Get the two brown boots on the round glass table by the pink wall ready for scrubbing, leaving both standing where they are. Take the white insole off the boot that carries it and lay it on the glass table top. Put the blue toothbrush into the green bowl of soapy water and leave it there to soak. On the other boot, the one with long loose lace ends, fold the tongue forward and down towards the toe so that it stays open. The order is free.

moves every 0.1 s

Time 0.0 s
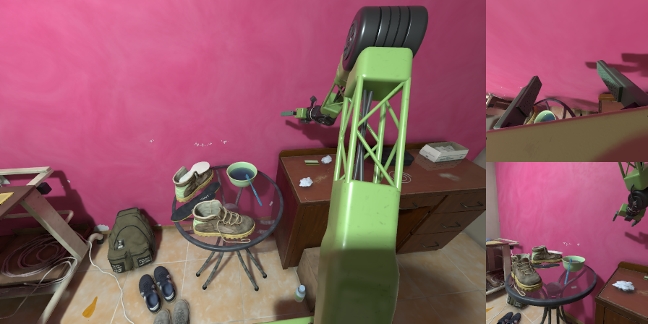C537 R565612506451537579587530539104e573513372

hold
R500508500
R500520500
R500533500
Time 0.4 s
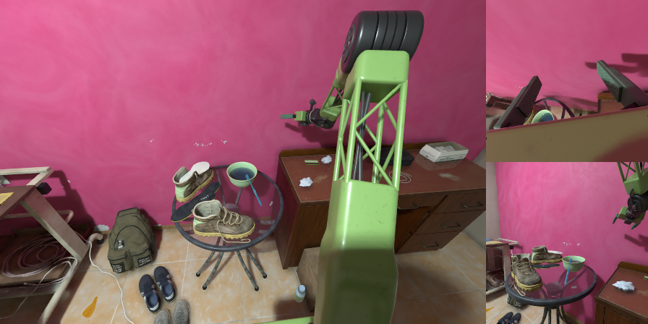C537 R565618506451537579587530539104e573514374

R500542500
R500540500
R500531500
R500517500
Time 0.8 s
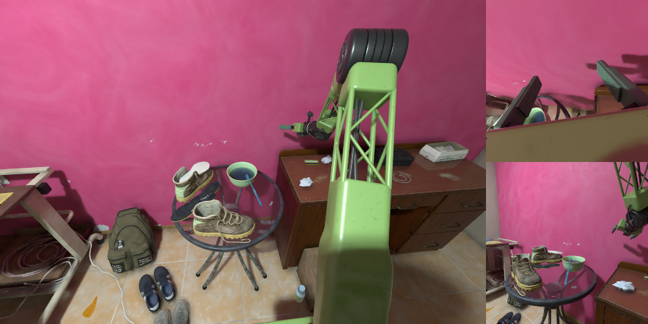C537 R565633506451537579587530539104e575522381

R500508500
hold
hold
hold
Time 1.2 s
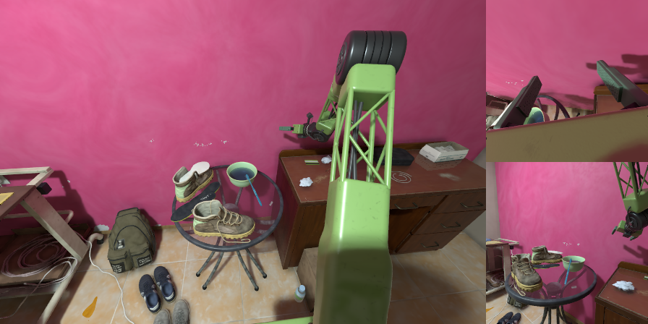C537 R565634506451537579587530539104e575523382

B500498502
B500492507
B500483515
B500475522
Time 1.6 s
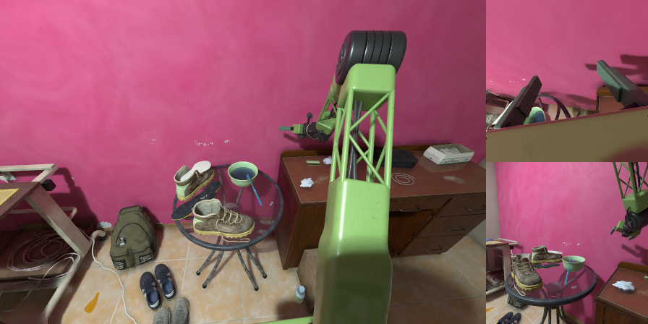C537 R564634506451537579587530539104e575523382

B499467529
B498459536
B497452542
B495447546
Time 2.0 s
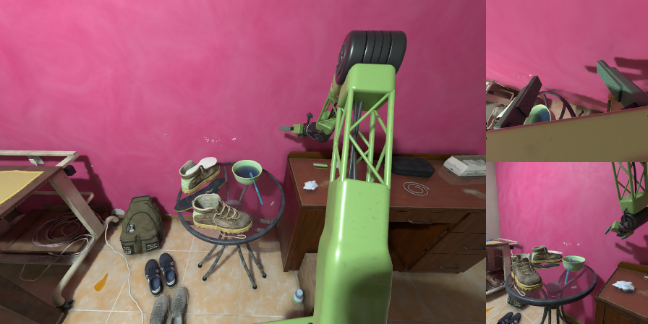C537 R564634506452538579587530539104e575523382

B493442550
B490438554
B486435557
B483433558
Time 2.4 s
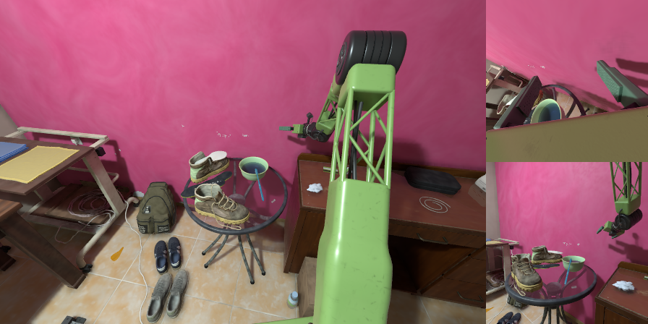C537 R565634506452537579587530539104e575523382

B481433559
B478435559
B475438558
B473441555
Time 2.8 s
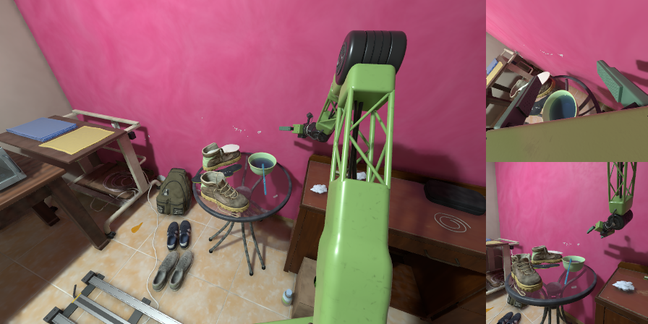C537 R565634506452537579587530539104e575523383

B472446552
B473452548
B475458543
B476464537
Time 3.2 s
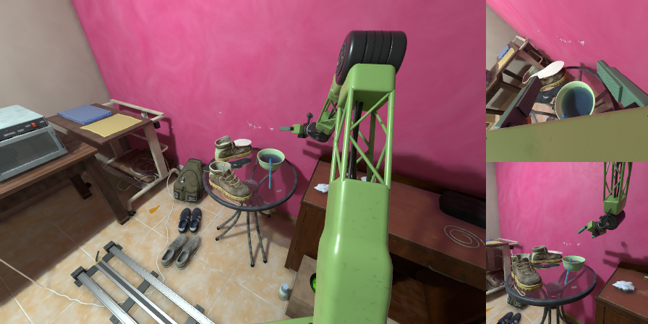C537 R565634506452538579587530539104e575523383

B479471531
B483478525
R500501501 B488485518
B493491511
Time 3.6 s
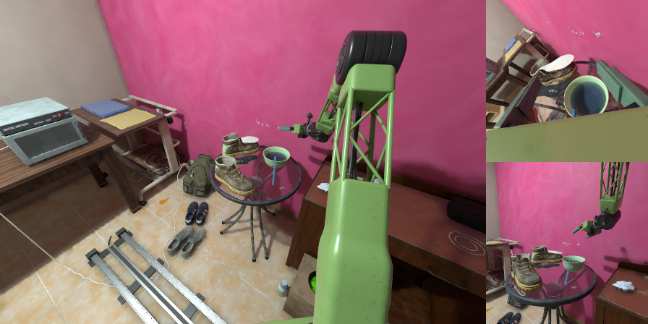C537 R565634506452537579587530539104e575523383

hold
hold
hold
hold
hold
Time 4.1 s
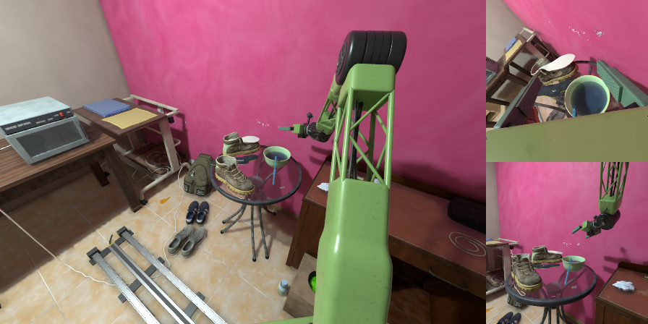C537 R565634506451537579587530539104e575523382

R494502497500499495500
R488504493501498489497
R480504488501496483500
R476507485501494478496
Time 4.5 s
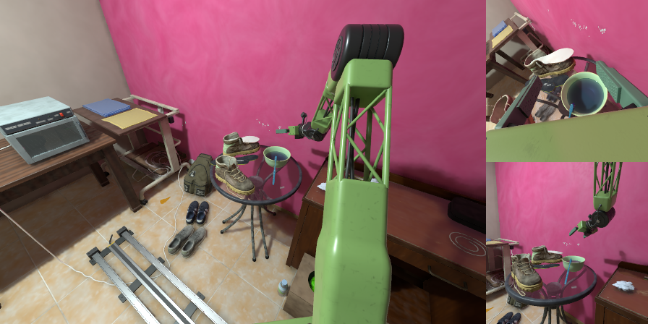C537 R558636503456546577589512544099e571520380

R471507482501493475500
R469508481500491473500
R469508481500490473500
R470508481500489473496
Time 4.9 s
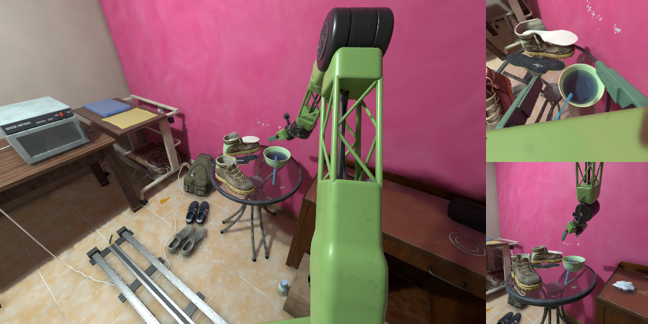C537 R545639495467560573580477555097e558513375

R470508481499488473500
R470507480498487474500
R471508481498486475500
R471508481497485475496
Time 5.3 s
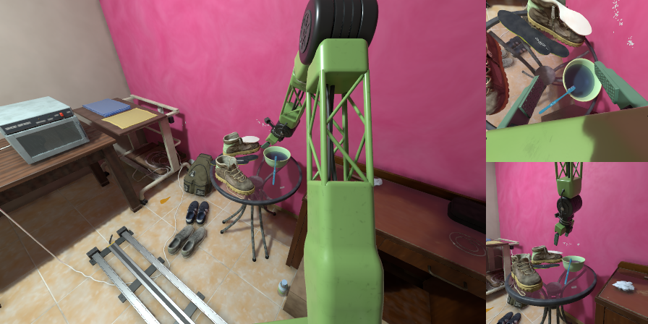C537 R532642486479573566552452570093e546508371

R471507481497484475500
R471506481497484476500
R471507481496484476500
R473506482496484477496
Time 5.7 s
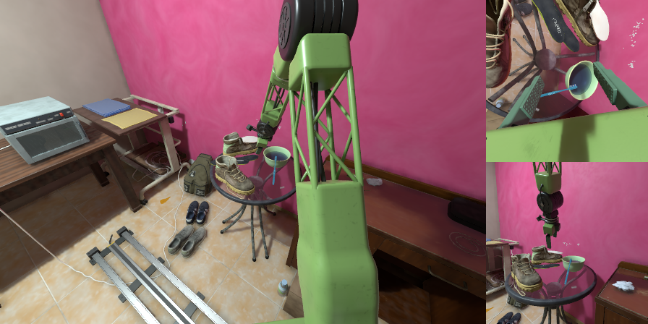C537 R520645478492581558513444581089e534506367

R480505487497487483500
R487504490497491489500
R489503492497494492500
R489502493497494492500
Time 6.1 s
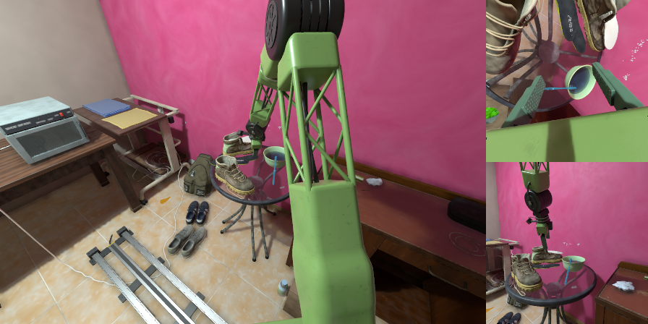C537 R514646474499584554494446584087e526505366

R490503493498493492500
R486503490497491489500
R479504486495486484500
R473505483493483480496
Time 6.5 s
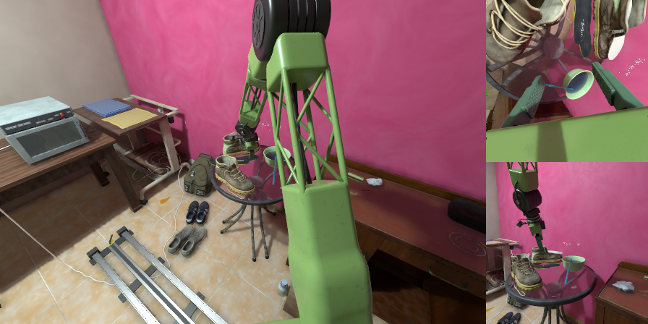C537 R506648469508587549467456584087e520505364

R473505482492482479500
R472505482491481479496
R473505482491481480500
R475505483491483482500
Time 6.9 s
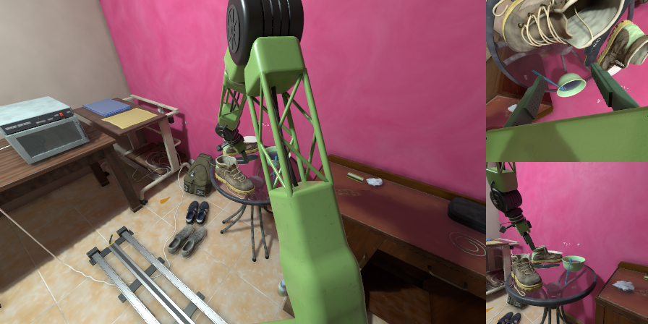C537 R495650462520588542438478575082e507507363

R478504485492485484500
R483503489494489488500
R489502493495493492500
R495501496497496496500
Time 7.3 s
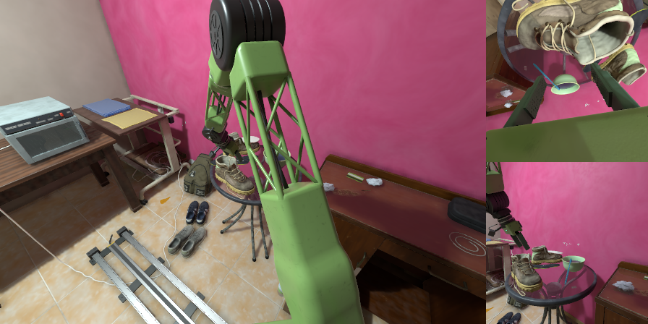C537 R488651457530588538423499564082e499509363

hold
hold
R500500501500500500500
hold
R500506501
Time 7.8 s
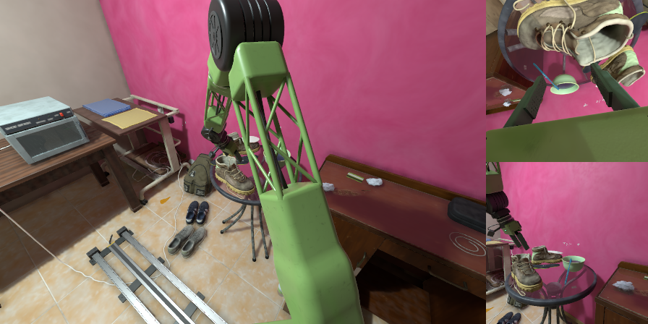C537 R487651457531587538422500563082e499509362

R500517502500501500500
R500526504
R501529504
R503528505
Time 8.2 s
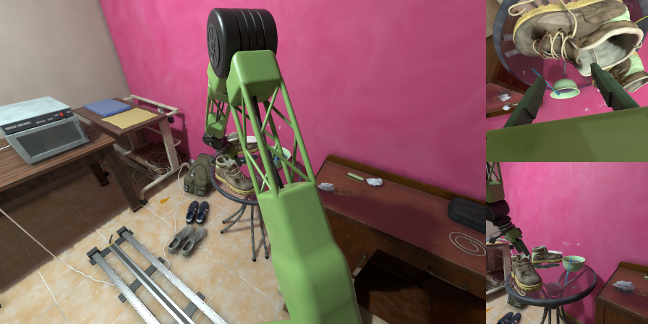C537 R487660458531587537423500564082e496515368

R504527505
R504524505500501500496
R505520503501501501500
R505511502502500502483
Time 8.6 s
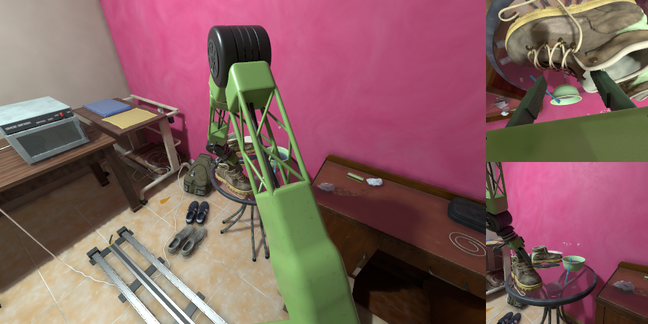C537 R489671460531587537423499564078e495521375

R507497499503499504500
R508489496504500505475
R509489495505500506500
R508493496504500505469
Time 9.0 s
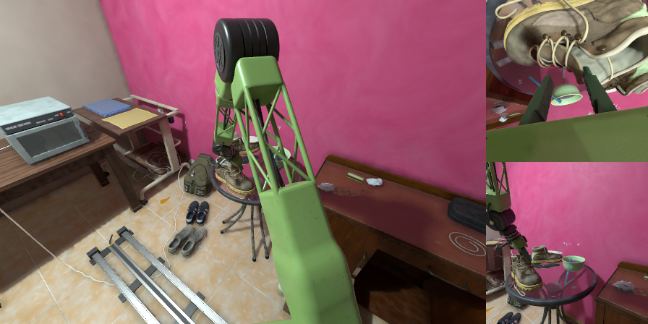C537 R492668459524587543423490564046e500517372

R507497497503500504500
R505498499503500504481
R503499500503500504500
hold
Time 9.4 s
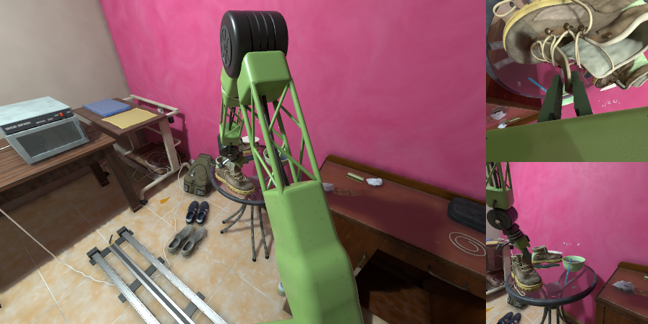C537 R494667459519586547424482563018e503514371

R499500501501500501500
hold
R500500500500500500482
hold
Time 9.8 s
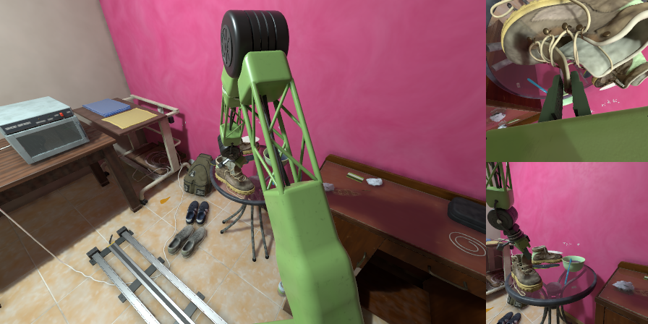C537 R494667459518586548425481563012e503514371

hold
hold
hold
hold
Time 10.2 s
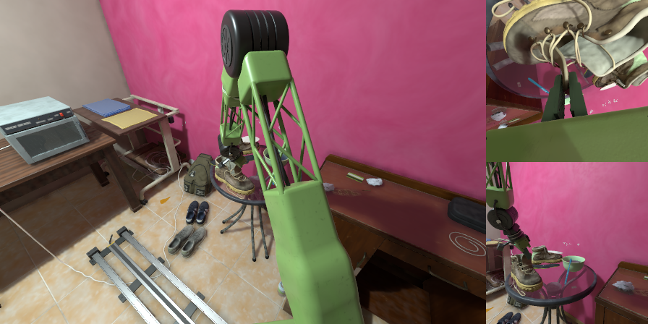C537 R494667459519586547425482563010e503514371

R500500500502500502500
R502499499504500505500
R503499498506500506500
R503499498506499507500
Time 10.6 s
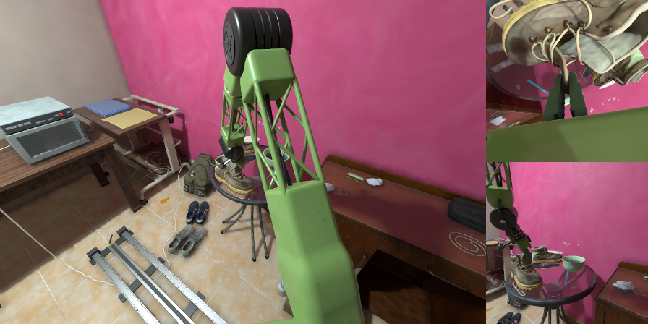C537 R495666458514585551426475562010e505513370

R503499497506500506500
R504500497506500506500
R504500498506500506500
R504501498506500507500
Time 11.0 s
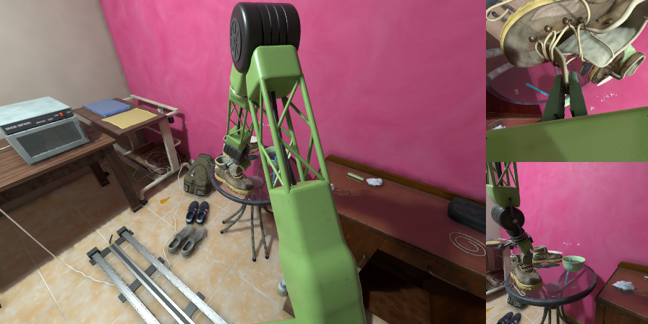C537 R497666457506581558429463560010e509511369

R504501497506500507500
R504501497506500507500
R503501498506500507500
R502501498506500507500
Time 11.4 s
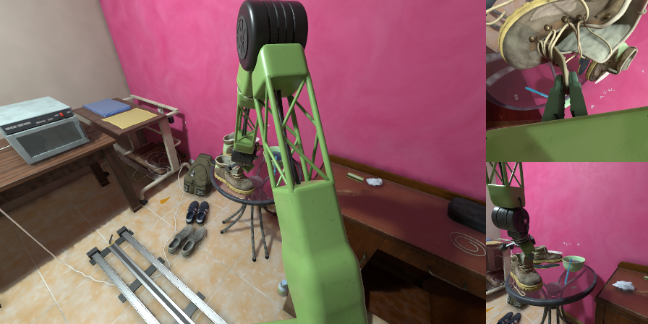C537 R499665455499577564432452556010e512511369

R503502498506500507500
R503502498506500507500
R503502499506501506500
R502503499506501506500
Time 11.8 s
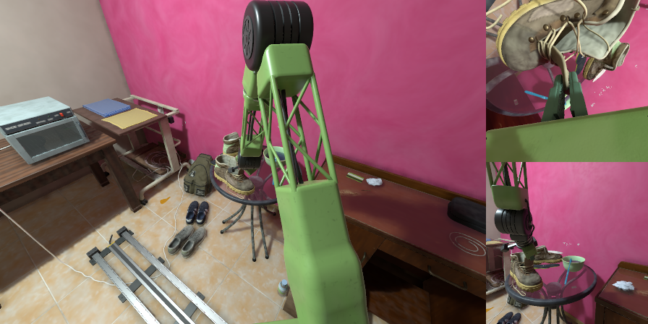C537 R500665454492572569437443553010e515511370

R502503499506501506500
R502503499506500506500
hold
R499504502502501501500
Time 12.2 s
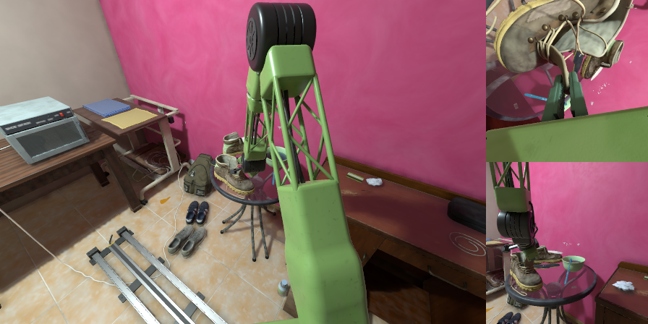C537 R501664453488568572440437550011e517512372

R497503504498501497500
R496503504496501494500
R494502505496500494500
R495501504496500495500
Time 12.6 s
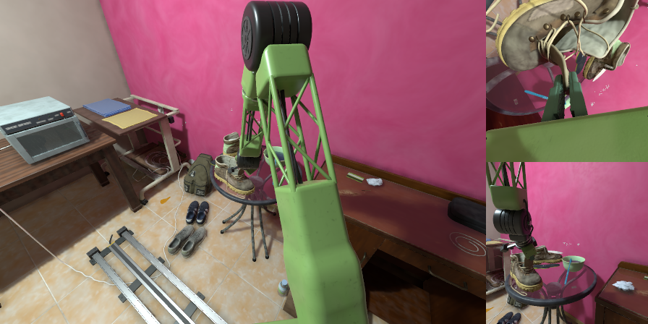C537 R500665454494573568436445553010e514511370

R496501503497500496500
R498500501498500498538
R499500500
hold
